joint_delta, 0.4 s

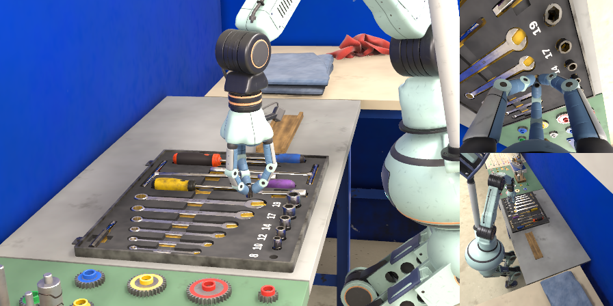R joints -56 29 96 -12 51 -57, 273 431 882, 0 -1 -100, -50 87 -1, 7, tips 0 -11 146, 11 6 146, -10 6 146. Torso joints 197. Base. Camera -21 1704 1423, 23 -91 -34, -97 -23 -5

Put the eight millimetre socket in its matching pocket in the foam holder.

R404605342504565583493t500510495i486493492m513494492 B500500500
